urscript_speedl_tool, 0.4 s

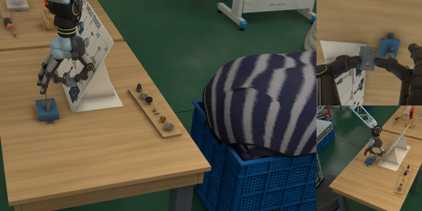R -259 815 1498, 1 100 0, -94 1 -35, 26, tips 0 -28 158, 30 95 176, 0 21 161, -30 95 176. Camera 952, 3 51 86, 100 -6 0

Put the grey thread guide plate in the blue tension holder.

speedl(in_tool([-0.132, 0.075, 0.021, -0.01, 0.00, 0.03]), a=5)
rq_move(236)
set_thumb([0.000, 0.000, 0.000])
set_index([0.000, 0.000, 0.000])
set_middle([0.000, 0.000, 0.000])
set_ring([0.000, 0.000, 0.000])
